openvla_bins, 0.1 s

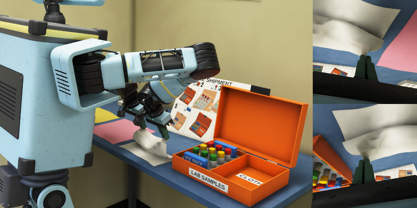R 37 129 1494, 31 79 53, -66 -22 72, 2. L -58 94 1609, 30 79 54, -66 -23 71, 3. Base. Camera 636, 2 -96 -28

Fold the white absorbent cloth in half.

134 125 132 123 127 132 4 133 125 132 124 127 132 8 128 128 128
